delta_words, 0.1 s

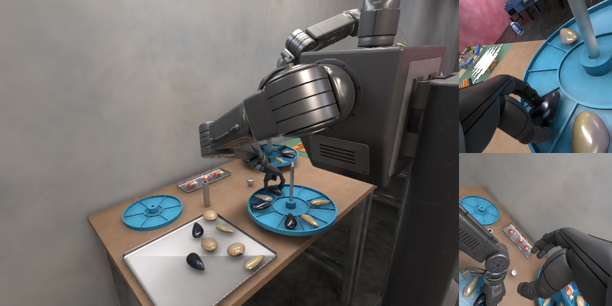R 130 153 877, 0 100 0, -78 0 62, 49, tips 13 9 104, 20 70 105, 5 70 105, -8 34 55, -18 33 50. L 154 502 903, -1 100 0, -95 -1 -31, 41, tips 12 -12 105, 20 -66 105, 6 -66 106, -9 -35 49, -18 -35 44. Base. Camera 566, -2 35 94, 100 5 0

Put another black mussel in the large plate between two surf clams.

R right 0 tipaway 0 open 1t500500500i500500500m500500500r500500500l500500500 L left 6 up 28 near 3 tipaway 0t500500500m500500500r500500502l500500501 B500500500
